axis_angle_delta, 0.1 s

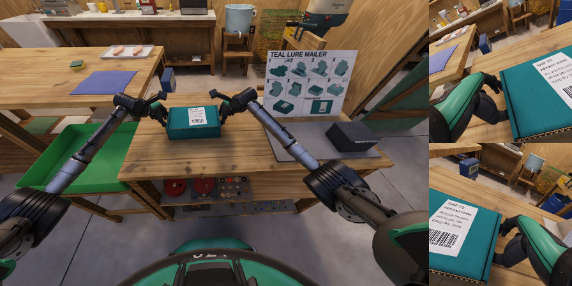R 633 -69 49, 6 28 -96, 99 -10 3, 46, tips 15 16 124, 23 77 125, 6 78 125, -10 40 66, -21 39 60. L 626 189 50, 7 -28 -96, -99 -16 -3, 46, tips 15 -16 125, 24 -77 125, 7 -77 125, -10 -41 66, -22 -39 59. Base. Head -3 46. Camera 115 -5 496, 64 -4 -77, -6 -100 0

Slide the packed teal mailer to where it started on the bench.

right position: 4.0 -0.3 0.0; rotation: -0.03 -0.44 -0.90 1.1; gripper: 4.7; thumb: 0.2 0.0 0.0; index: 0.0 0.1 0.0; middle: 0.0 -0.1 0.0; ring: 0.0 0.0 0.0; little: 0.0 0.0 0.0
left position: 4.4 -0.4 -0.1; rotation: -0.04 -0.70 -0.72 0.7; gripper: 4.6; thumb: 0.2 0.0 -0.1; index: 0.0 0.0 0.0; ring: 0.0 0.0 0.0; little: 0.0 0.0 0.0
base: 0.0 0.0 0.0
